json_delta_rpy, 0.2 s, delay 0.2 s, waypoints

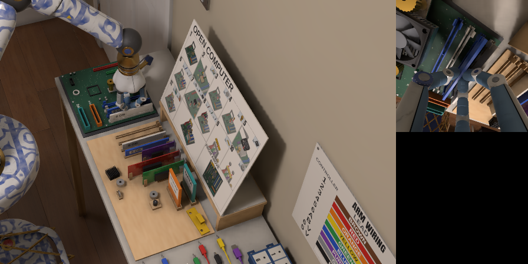R 524 106 49, -1 0 -100, 1 -100 0, 5, tips 0 -13 146, 6 6 145, -7 6 144. Base. Camera 121 -1083 1516, 29 55 -78, 91 -40 6

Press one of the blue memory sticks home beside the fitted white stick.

{"arm": {"position": {"x": 0.0, "y": 0.0, "z": 10.0}, "rotation": {"roll": 0.2, "pitch": -0.5, "yaw": -0.5}, "grip": 0.06, "thumb": {"thumb_x": 0.0, "thumb_y": 0.3, "thumb_z": -0.3}, "index": {"index_x": 3.4, "index_y": 1.1, "index_z": 0.4}, "middle": {"middle_x": -1.8, "middle_y": 0.8, "middle_z": -0.2}}, "base": {"forward": 0.1, "left": -0.1, "turn_left": 0.0}}
